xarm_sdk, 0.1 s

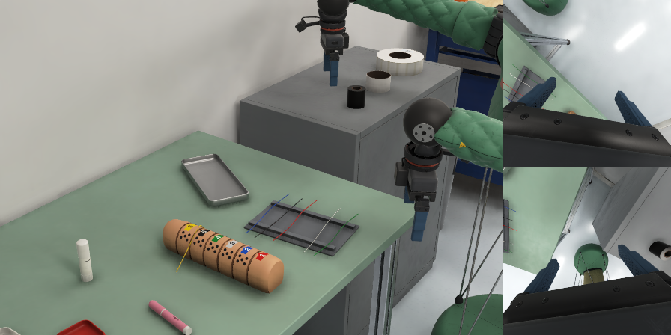R 636 -82 251, 0 0 -100, 0 -100 0, 110. L 572 603 204, 1 -10 -99, 12 99 -10, 110. Camera 938 1772 923, -4 -89 -46, -100 5 -1
right.set_servo_cartesian([636.1, -81.6, 250.7, 179.9, 0.2, 0.0])
right.set_gripper_position(850)
left.set_servo_cartesian([572.2, 602.7, 204.4, -174.3, 1.1, 173.4])
left.set_gripper_position(850)

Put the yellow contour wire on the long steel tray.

right.set_servo_cartesian([636.2, -81.5, 250.6, 179.9, 0.1, 0.0])
left.set_servo_cartesian([578.7, 597.8, 202.4, -174.2, 1.5, 171.4])
